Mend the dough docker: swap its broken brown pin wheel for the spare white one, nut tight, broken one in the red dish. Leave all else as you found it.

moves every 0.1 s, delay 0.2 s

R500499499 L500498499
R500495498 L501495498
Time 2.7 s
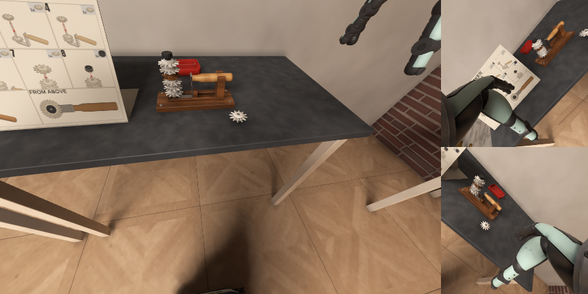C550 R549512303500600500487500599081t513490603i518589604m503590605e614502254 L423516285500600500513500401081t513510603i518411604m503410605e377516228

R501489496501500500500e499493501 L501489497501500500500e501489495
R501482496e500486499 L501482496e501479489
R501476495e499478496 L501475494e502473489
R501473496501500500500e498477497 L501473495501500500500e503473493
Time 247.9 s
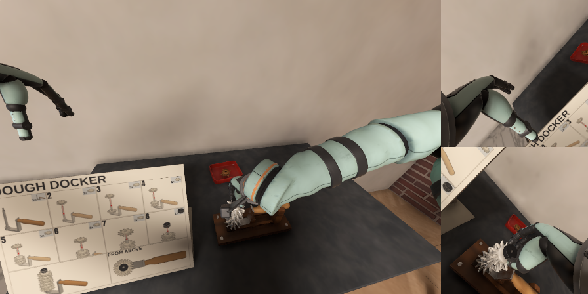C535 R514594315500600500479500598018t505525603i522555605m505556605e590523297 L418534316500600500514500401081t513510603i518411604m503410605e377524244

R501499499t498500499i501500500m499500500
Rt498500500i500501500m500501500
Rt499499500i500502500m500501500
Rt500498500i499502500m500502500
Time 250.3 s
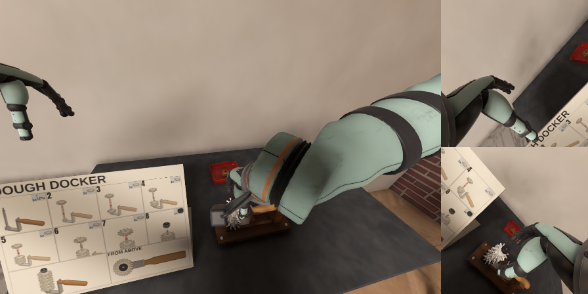C535 R511572301500600500479500598055t512505604i520573605m505573605e587506288 L418534316500600500514500401081t513510603i518411604m503410605e377524244

hold
hold
hold
hold
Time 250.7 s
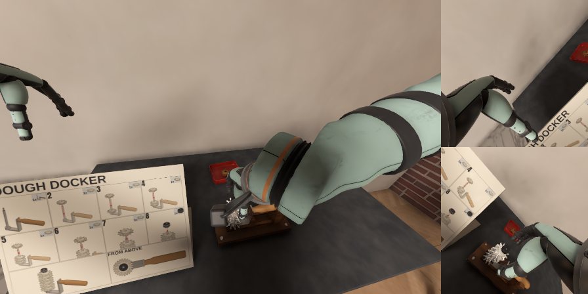C535 R511572301500600500479500598055t512505604i520573605m505573605e587506288 L418534316500600500514500401081t513510603i518411604m503410605e377524244

hold
hold
hold
hold
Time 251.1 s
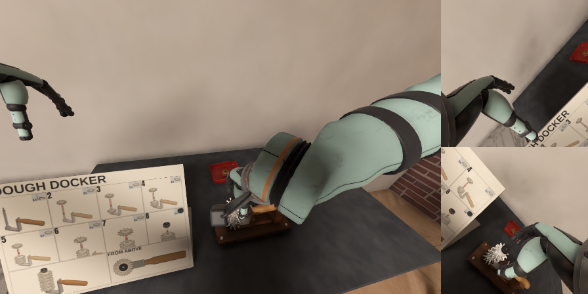C535 R511572301500600500479500598055t512505604i520573605m505573605e587506288 L418534316500600500514500401081t513510603i518411604m503410605e377524244

done
